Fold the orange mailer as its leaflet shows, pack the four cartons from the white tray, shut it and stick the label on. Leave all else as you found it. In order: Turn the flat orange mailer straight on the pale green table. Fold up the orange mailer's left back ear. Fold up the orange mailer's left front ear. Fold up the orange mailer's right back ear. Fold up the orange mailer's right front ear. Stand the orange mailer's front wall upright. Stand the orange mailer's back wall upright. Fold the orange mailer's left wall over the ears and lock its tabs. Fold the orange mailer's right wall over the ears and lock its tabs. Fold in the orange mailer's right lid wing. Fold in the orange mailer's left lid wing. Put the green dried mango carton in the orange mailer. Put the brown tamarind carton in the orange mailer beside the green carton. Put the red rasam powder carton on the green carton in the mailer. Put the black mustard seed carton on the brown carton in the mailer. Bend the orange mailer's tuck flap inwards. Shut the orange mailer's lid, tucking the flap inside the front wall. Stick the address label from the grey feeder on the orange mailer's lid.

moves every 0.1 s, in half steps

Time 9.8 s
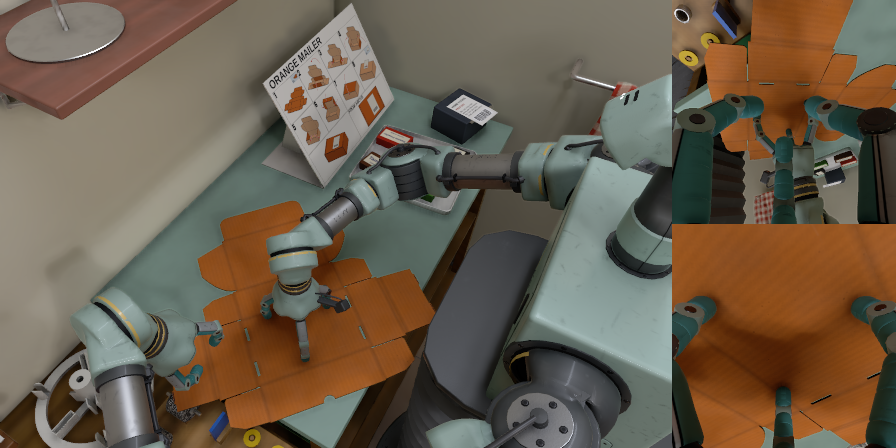C550 R485731378499600499425499434125t500429646i561536647m439534647e539670425 L447695346519593532414500551042t500530646i525486646m475486646e469651266

R509508511498480497500t500501501m500502500
R509508515498472497500
R510508517498464497500i500499500m501502500
R510508520499458498500t500501500
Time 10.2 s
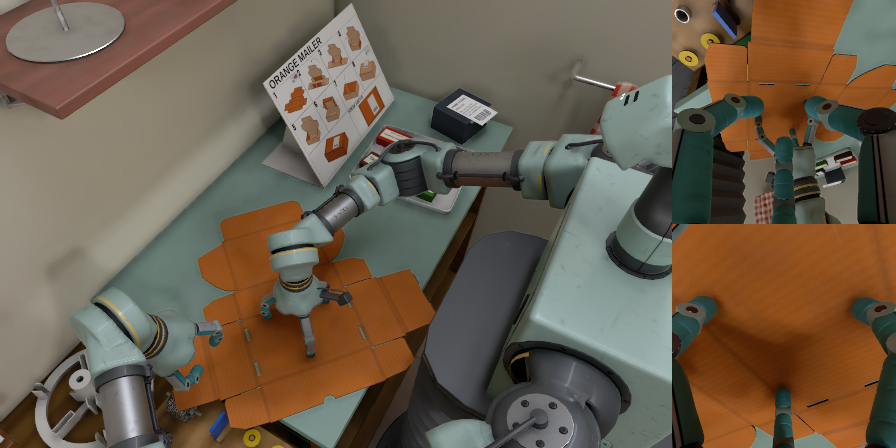C550 R486731380500600500435500424126t500429647i560536646m437535646e539669427 L447695346519593532414500551042t500530646i525486646m475486646e469651266

R512508520497452499500i501499500m503502500e504480521
R514508522497450499500e503476524
R515506524497450499500m505501500e505478523
R515506524497450499500m505500501
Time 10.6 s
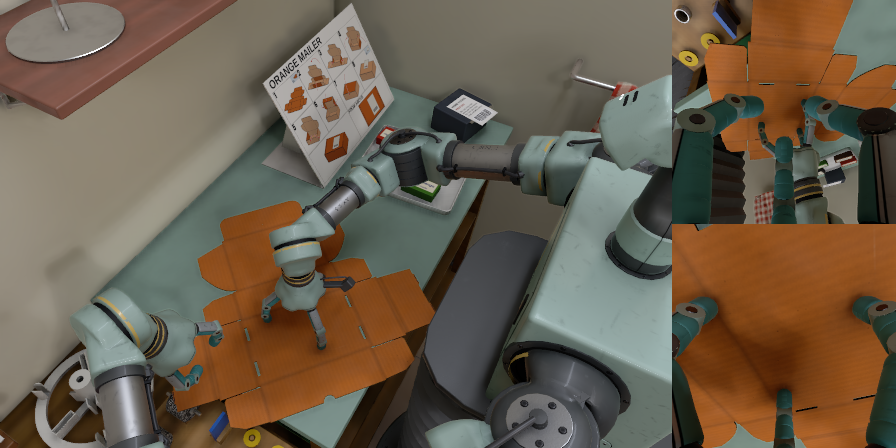C550 R488731383501600500455500411127t500430647i562536646m437537646e539665430 L447695346519593532414500551042t500530646i525486646m475486646e469651266

R514506522497452499500
R514506522497456499500m505499501
R511506519497462499500t500499500
R509506515499468498500m505498501
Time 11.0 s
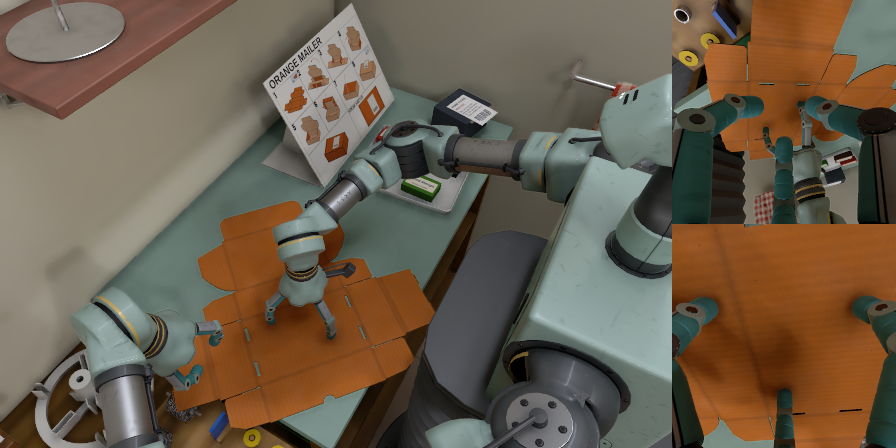C550 R489731386500600500475500403126t500430646i562536646m438537646e540663433 L447695346519593532414500551042t500530646i525486646m475486646e469650266

R509506511499478498500
Rm505498502
Ri499499500m506498502
hold
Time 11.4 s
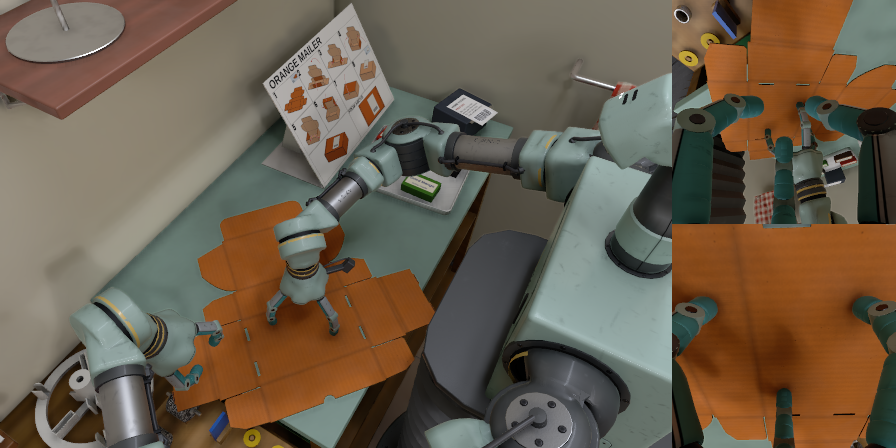C550 R489731387500600500481500402126t500430646i561536646m438536646e540662434 L447695346519593532414500551042t500530646i525486646m475486646e469650266

R505506501499498498500i499499501
Ri499499501m507498502
R508502502t500499501m507497502
R518478506i499498501
R527454509
R525450510i500499500
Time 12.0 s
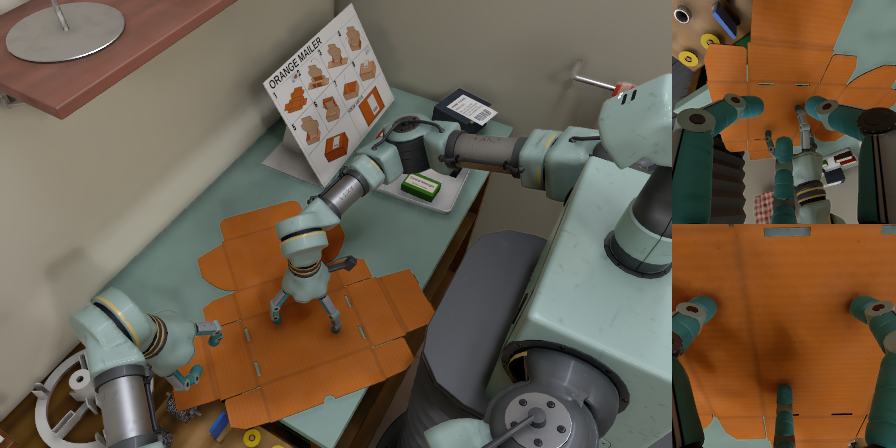C550 R490729387501600500482500402122t500429647i561534647m443534648e541661436 L447695346519593532414500551042t500530646i525486646m475486646e469650266

Rt500500499i500501499m498501499
Rt500501499m495502498
hold
Rm497501499 L503498501
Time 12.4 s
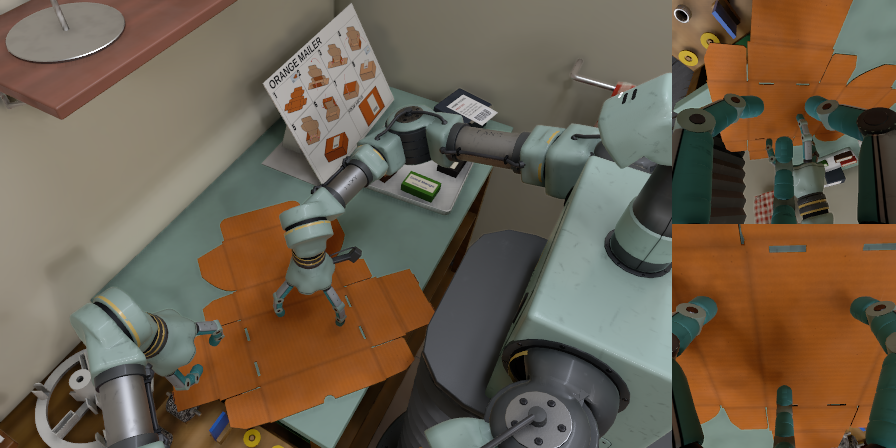C550 R492725388501600499482500402123t500430647i560535646m441535647e542658438 L447695346519593532414500551042t500530646i525486646m475486646e469650265

hold
R504496502498502501500t500505500i496498500m504497500 L502500503501498497500
R509494515494510506500t500513500i489494500m511493500 L499506514502486492500
R516490530487520510500i489494500 L494514529503470486500
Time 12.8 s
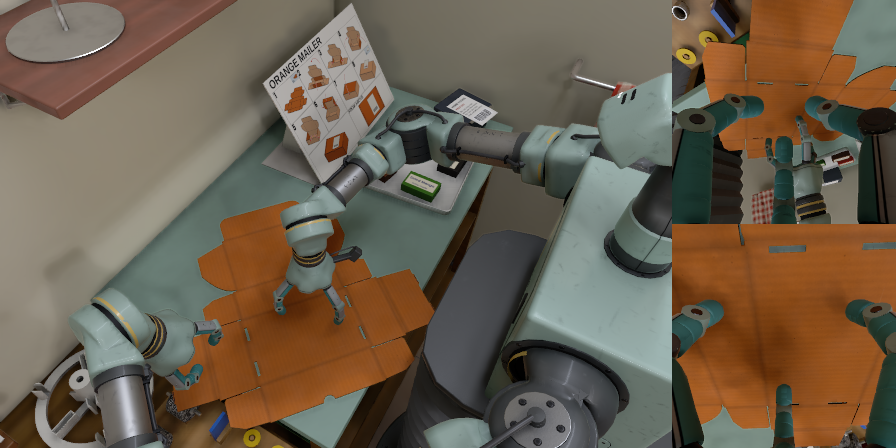C550 R492725389500600498480498402109t500438647i554532646m446531646e542659438 L447696347520592533412501548042t500530646i525486646m475486646e469651266

R521488541483528515500i489493500m511494500 L492522540503460482500
R523488549480532517500t500504500i489493500m511494500 L489526547504454479500
R524488551478534518500t500503500i489493500m511494500 L487528548505452478500
R522488552478536518500t500505500i489494500m511494500 L489528547504450476500
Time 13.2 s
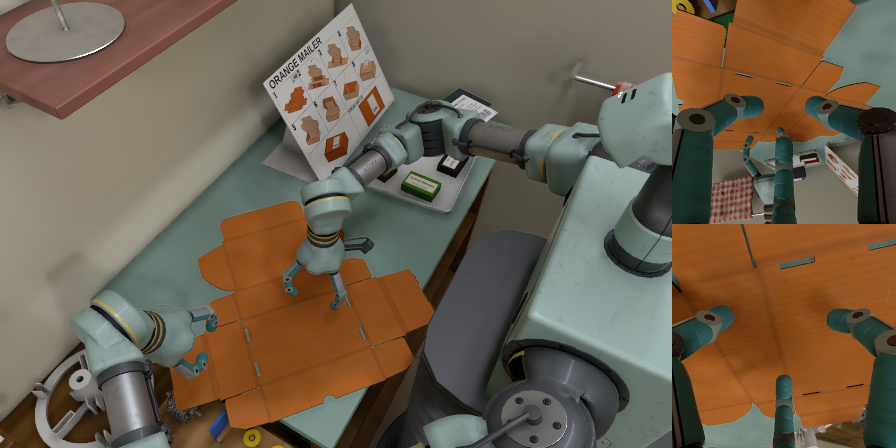C550 R495723396490599489465486407085t500445647i542524646m458524646e553663447 L445700354521589540404511526043t500530646i525486646m475486646e469656270

R524488551478536518500t500508500i489494500m510494500 L488528545505450478500
R523488549480536517500t500509500i490494500m510494500 L489528547505450478500
R524488551480534517500t500510500i490494500m510494500 L489528547505450478500
R524488551477534516500t500512500i495497500m509495500 L487526548505450478500
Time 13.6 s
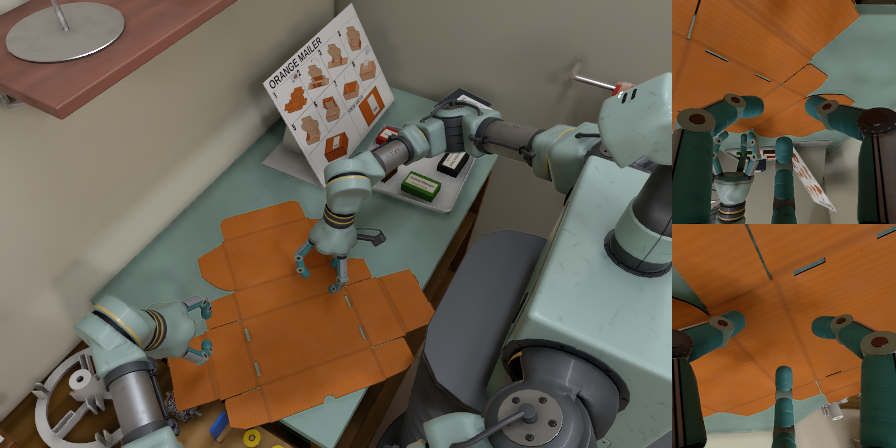C550 R498721403479596481450473418060t500455647i530517646m470517646e566668455 L443704361520586548403522501043t500530646i525486646m475486646e470662275

R524488551477534516500t500512500i496498500m504498500 L489528547504450476500
R524488551478536518500t500512500i497498500m503498500 L489528547504450476500
R523488549480536517500t500502499i495497499m504497499 L489528547506452475500
R523488549480536517500t500508497i485491495m514492495 L488528545505452478500
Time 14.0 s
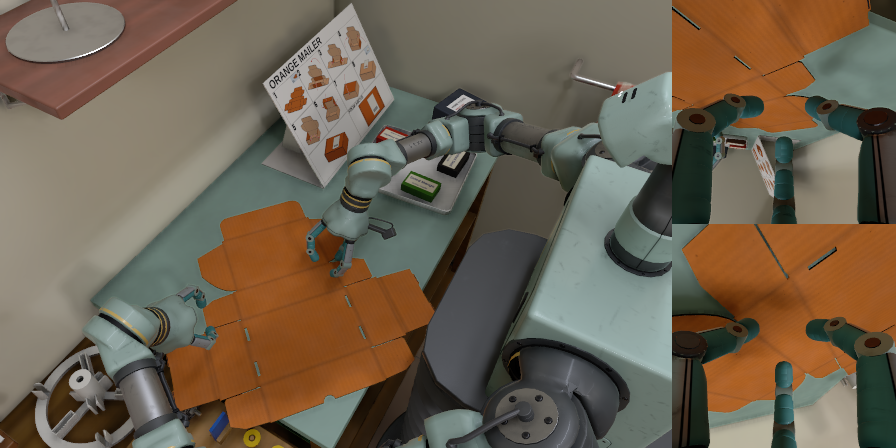C550 R501720410466591475439459432045t500466646i525515646m475514646e580672460 L440709369518582555409535477043t500530646i525486646m475486646e472667279

R523488549478534518500t500502500i499499500m501499500 L489528547505452478500
R523488549478534518500t500510498i492495497m508495497 L488528545505450478500
R525488548478534518500t500499502i507504503m493504503 L489528547505450478500
R525490548480536517500t500499501 L488528545504450476500
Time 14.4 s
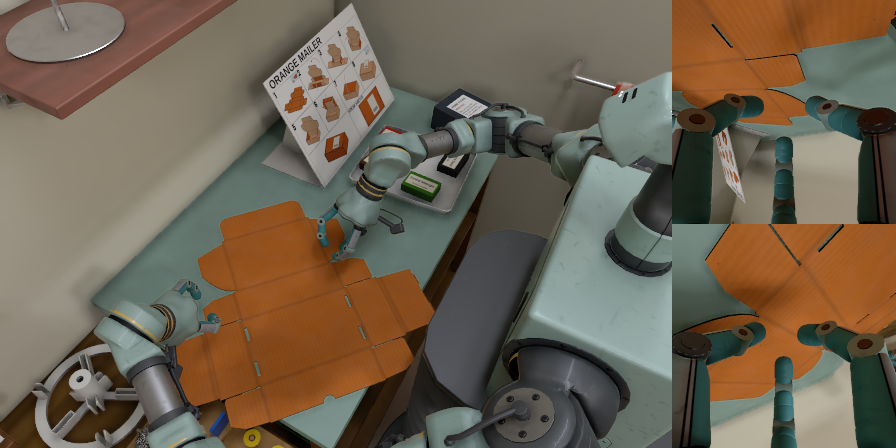C550 R504718418454584472433446449035t500472646i521512645m479512645e594676462 L438713376512579561423546456043t500530646i525486646m475486646e474673284

R524490546480536517500 L489528547504450476500
R523490545480534517500 L489526544505452478500
R515490533485524514500i501501500m499501500 L492518533504464484500
R511494519491514508500
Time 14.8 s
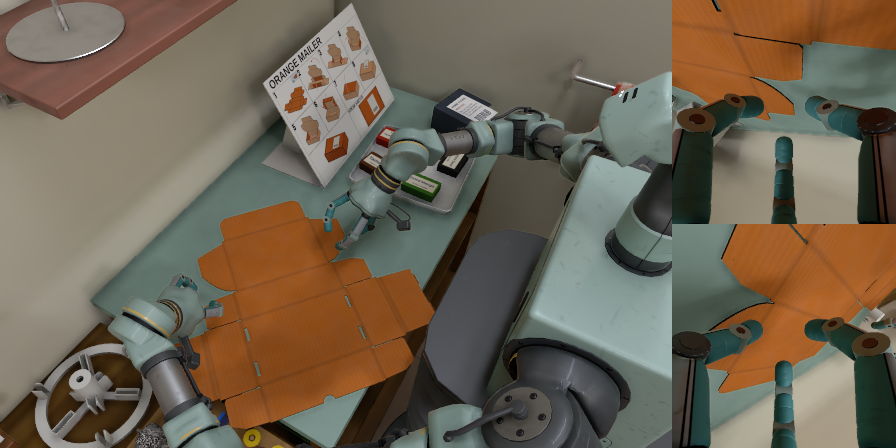C550 R506717424443577473430437466044t500470646i526515647m474515647e606679462 L436717383507576564440555442043t500530646i525486646m475486646e476678289

L499502505
R503498501
hold
hold
hold
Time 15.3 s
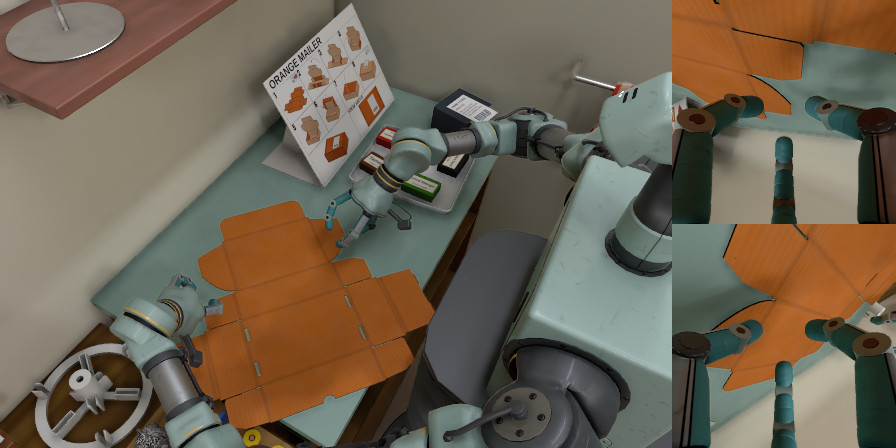C550 R507717425442577473430436468044t500470646i526515647m474515647e608679462 L436718383506576565442555440043t500530646i525486646m475486646e477679290

hold
R501496497
R500498496
hold
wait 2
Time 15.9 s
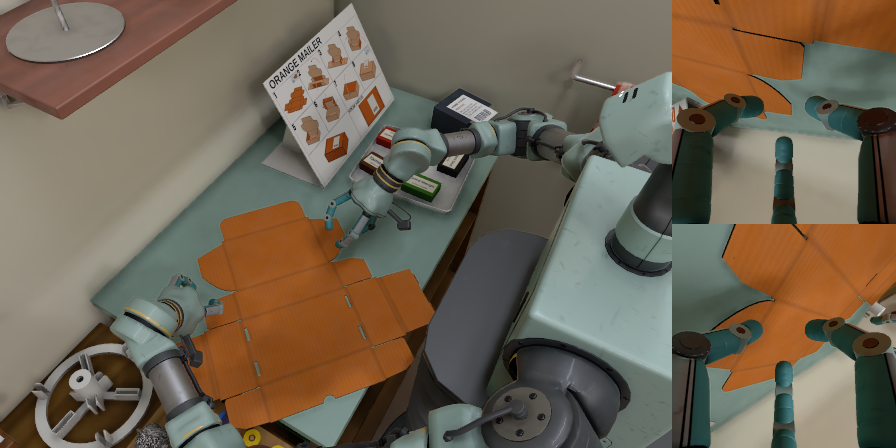C550 R506717425442577473430436468044t500470646i526515647m474515647e608679462 L436718383506576565442555440043t500530646i525486646m475486646e477679290

hold
R506528499 L506528499
R512556500e513520490 L509556499
R513566499e516522488 L510566501
R509554499 L509552499
